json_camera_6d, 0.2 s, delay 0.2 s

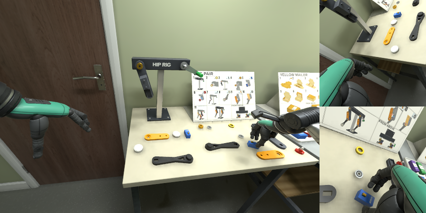R 431 152 517, -4 87 49, 38 -44 81, 36, tips 15 21 124, 24 72 125, 6 72 126, -10 40 66, -22 40 59. L -262 91 322, -4 87 48, -54 39 -75, 96, tips 15 12 123, 21 -106 124, 4 -106 125, -13 -107 122, -28 -104 102. Base. Camera 404, 4 -87 -48
{"right": {"position": [0.431, 0.152, 0.517], "rotation": [-0.923, -0.221, 0.314, 0.382, -0.440, 0.813], "gripper": 0.036, "thumb": [0.015, 0.021, 0.124], "index": [0.024, 0.072, 0.125], "middle": [0.006, 0.072, 0.126], "ring": [-0.010, 0.040, 0.066], "little": [-0.022, 0.040, 0.059]}, "left": {"position": [-0.262, 0.091, 0.322], "rotation": [0.840, 0.294, -0.456, -0.540, 0.387, -0.747], "gripper": 0.096, "thumb": [0.015, 0.012, 0.123], "index": [0.021, -0.106, 0.124], "middle": [0.004, -0.106, 0.125], "ring": [-0.013, -0.107, 0.122], "little": [-0.028, -0.104, 0.102]}, "base": [0.000, 0.000, 0.000]}

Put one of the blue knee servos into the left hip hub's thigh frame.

{"right": {"position": [0.431, 0.165, 0.524], "rotation": [-0.924, -0.220, 0.314, 0.381, -0.441, 0.812], "gripper": 0.036, "thumb": [0.015, 0.021, 0.124], "index": [0.023, 0.073, 0.125], "middle": [0.006, 0.071, 0.125], "ring": [-0.010, 0.040, 0.066], "little": [-0.022, 0.040, 0.059]}, "left": {"position": [-0.262, 0.090, 0.322], "rotation": [0.840, 0.294, -0.455, -0.540, 0.387, -0.747], "gripper": 0.096, "thumb": [0.015, 0.012, 0.123], "index": [0.021, -0.106, 0.124], "middle": [0.004, -0.106, 0.125], "ring": [-0.013, -0.107, 0.122], "little": [-0.028, -0.104, 0.102]}, "base": [0.000, 0.000, 0.000]}
